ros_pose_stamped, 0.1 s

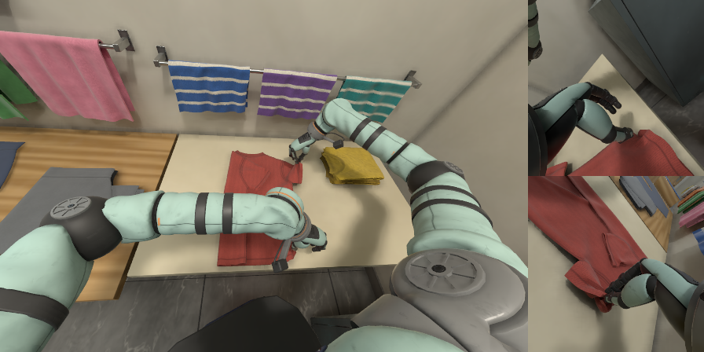R 527 -385 806, -5 -14 -99, 35 92 -15, 0, tips 12 33 105, 18 41 105, 3 39 105. L 253 -238 807, 0 0 -100, 36 93 0, 37, tips 13 -14 105, 18 -64 105, 4 -64 105. Base. Head -26 39. Camera 193 -40 1265, 53 -34 -78, -42 -90 10
right_pose: {position: {x: 0.5274, y: -0.3850, z: 0.8062}, orientation: {x: -0.182, y: -0.980, z: 0.074, w: 0.014}}
right_gripper: {position: 0.0000}
right_thumb: {thumb_x: 0.0117, thumb_y: 0.0330, thumb_z: 0.1047}
right_index: {index_x: 0.0182, index_y: 0.0408, index_z: 0.1050}
right_middle: {middle_x: 0.0029, middle_y: 0.0387, middle_z: 0.1051}
left_pose: {position: {x: 0.2532, y: -0.2380, z: 0.8067}, orientation: {x: 0.182, y: 0.983, z: -0.001, w: 0.002}}
left_gripper: {position: 0.0371}
left_thumb: {thumb_x: 0.0125, thumb_y: -0.0144, thumb_z: 0.1045}
left_index: {index_x: 0.0182, index_y: -0.0641, index_z: 0.1053}
left_middle: {middle_x: 0.0038, middle_y: -0.0640, middle_z: 0.1054}
base: {forward: 0.0000, left: 0.0000, turn_left: 0.000}
head: {pan: -0.449, tilt: 0.681}

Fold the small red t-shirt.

right_pose: {position: {x: 0.5248, y: -0.3915, z: 0.7981}, orientation: {x: -0.182, y: -0.981, z: 0.064, w: 0.012}}
right_gripper: {position: 0.0004}
right_thumb: {thumb_x: 0.0174, thumb_y: 0.0660, thumb_z: 0.0863}
right_index: {index_x: 0.0146, index_y: 0.0188, index_z: 0.0921}
right_middle: {middle_x: 0.0049, middle_y: 0.0281, middle_z: 0.0989}
left_pose: {position: {x: 0.2522, y: -0.2385, z: 0.8067}, orientation: {x: 0.181, y: 0.983, z: -0.001, w: 0.002}}
left_gripper: {position: 0.0367}
left_thumb: {thumb_x: 0.0127, thumb_y: -0.0140, thumb_z: 0.1046}
left_index: {index_x: 0.0182, index_y: -0.0640, index_z: 0.1053}
left_middle: {middle_x: 0.0038, middle_y: -0.0639, middle_z: 0.1054}
base: {forward: -0.0001, left: -0.0001, turn_left: 0.000}
